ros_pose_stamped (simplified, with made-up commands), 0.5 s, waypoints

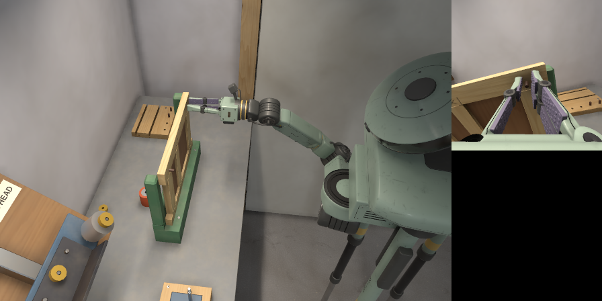R 719 -229 281, 99 11 -1, 10 -96 -26, 17. Base. Camera 413 701 1059, 15 -69 -71, -98 -22 1
pose: {position: {x: 0.7194, y: -0.2285, z: 0.2814}, orientation: {x: -0.708, y: 0.054, z: -0.692, w: 0.130}}
gripper: {position: 0.0166}
base: {forward: 0.0000, left: 0.0000, turn_left: 0.000}

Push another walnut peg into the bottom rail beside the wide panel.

pose: {position: {x: 0.6879, y: -0.2324, z: 0.2825}, orientation: {x: -0.705, y: 0.054, z: -0.695, w: 0.130}}
gripper: {position: 0.0197}
base: {forward: -0.0001, left: -0.0001, turn_left: 0.000}
